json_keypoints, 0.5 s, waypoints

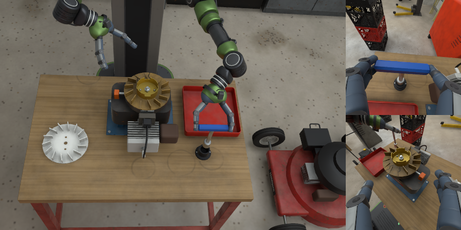R 386 -63 276, 55 57 -61, 72 -69 0, 126, tips 0 -75 146, 12 74 147, -12 74 147. L 635 276 204, 82 0 -57, 1 -100 0, 104, tips 0 59 146, 12 -61 147, -12 -61 147. Base. Camera 1284 -2 1319, -53 10 -84, 3 99 10
{"right": {"points": [320.3, -131.4, 349.6, 333.4, -12.6, 275.7, 438.7, -113.9, 276.1], "thumb": [0.0, -74.9, 145.6], "index": [11.5, 73.6, 146.7], "middle": [-11.5, 73.6, 146.7]}, "left": {"points": [537.3, 275.3, 272.7, 635.9, 213.9, 203.9, 635.1, 337.6, 203.7], "thumb": [0.0, 59.3, 145.8], "index": [11.5, -61.5, 147.0], "middle": [-11.5, -61.5, 147.0]}, "base": [0.0, 0.0, 0.000]}

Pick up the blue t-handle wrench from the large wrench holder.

{"right": {"points": [320.2, -131.6, 349.5, 333.4, -12.8, 275.6, 438.7, -114.1, 276.1]}, "left": {"points": [514.1, 241.8, 396.6, 611.9, 187.3, 327.4, 612.1, 295.9, 327.3], "thumb": [0.0, 28.6, 145.9], "index": [11.5, -32.8, 148.0], "middle": [-11.5, -32.8, 148.0]}, "base": [0.1, 0.2, 0.000]}
